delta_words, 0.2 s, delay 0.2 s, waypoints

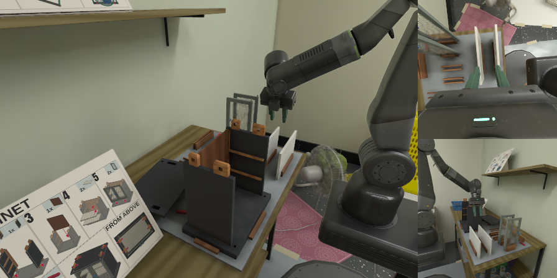R 251 371 842, 21 91 35, 85 0 -52, 34. Base. Camera 614, -1 48 88, 100 2 0

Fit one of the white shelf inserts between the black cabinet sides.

R right 67 down 47 away 46 tipaway 7 tipright 4 B499500500
